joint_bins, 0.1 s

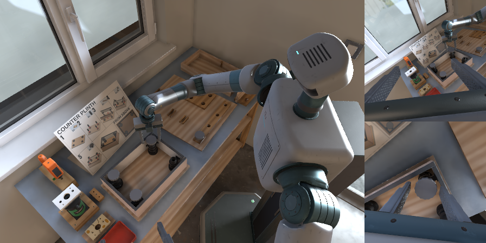R joints 40 36 -45 105 -127 107 122, 567 -247 131, 1 -1 -100, -96 -26 -1, 72. L joints 26 58 17 122 -69 81 -31, 506 322 546, 44 -80 -41, -90 -38 -21, 128. Torso joints 836. Base. Camera 383 482 1205, 2 -62 -78, -100 -4 0

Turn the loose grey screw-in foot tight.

134 131 119 128 133 123 88 143 128 128 128 128 128 128 128 255 128 128 128 128
